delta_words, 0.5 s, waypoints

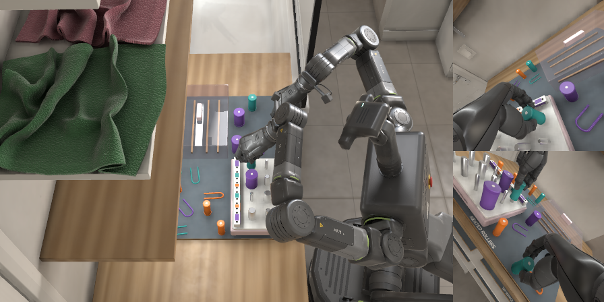R 158 1413 1062, 0 100 0, -94 0 -33, 25, tips 15 27 125, 24 66 126, 7 66 126, -10 40 66, -21 39 59. L 35 1360 880, -2 100 1, 99 2 16, 20, tips 14 -29 124, 24 -62 125, 6 -65 126, -10 -43 56, -22 -42 51. Base. Camera 2328, -3 83 55, 100 3 0

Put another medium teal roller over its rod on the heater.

R right 0 close 18t501514496i499492497m499493497r500500497l501500496 L right 1 down 14 tipaway 0 open 3t500502500i500498500m500498500r500500500l500500500 B500500500
